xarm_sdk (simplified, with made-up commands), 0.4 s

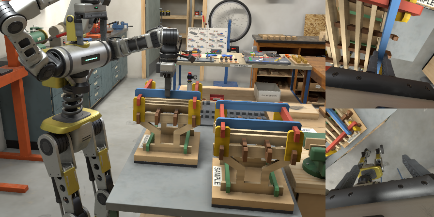R 299 -200 491, 0 0 -100, 0 -100 0, 110. L 503 -23 287, -1 -1 -100, 37 -93 1, 11. Base. Camera 1126 -1145 661, -47 82 -32, 87 50 1
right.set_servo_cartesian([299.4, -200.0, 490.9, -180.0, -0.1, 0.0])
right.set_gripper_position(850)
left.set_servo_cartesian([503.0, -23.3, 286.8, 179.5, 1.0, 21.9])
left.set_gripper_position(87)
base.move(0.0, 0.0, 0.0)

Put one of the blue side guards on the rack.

right.set_servo_cartesian([300.3, -199.8, 490.7, -180.0, 0.0, 0.0])
left.set_servo_cartesian([502.6, -22.3, 275.1, 179.8, 0.8, 21.8])
left.set_gripper_position(2)
base.move(-0.1, 0.0, 0.0)
